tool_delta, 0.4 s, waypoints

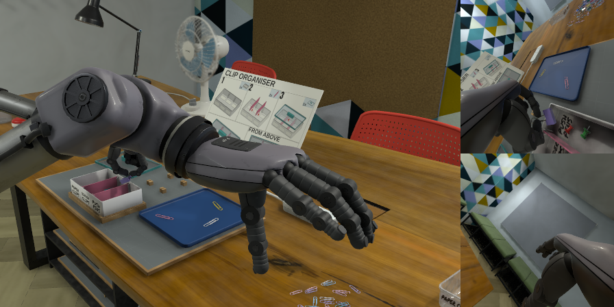R 77 253 400, 45 83 -34, 78 -55 -31, 96, tips 15 -12 123, 26 105 124, 5 106 125, -16 106 122, -40 102 103. L -253 499 1111, -2 99 14, -99 0 -12, 0, tips 14 -36 109, 21 -53 109, 5 -45 63, -12 -43 56, -28 -40 51. Base. Camera 589, 0 37 93, 100 0 0

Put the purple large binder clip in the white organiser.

R500500500500500500500 L486547501494494467500t502491495i500504499m500500500r500500500l500500500
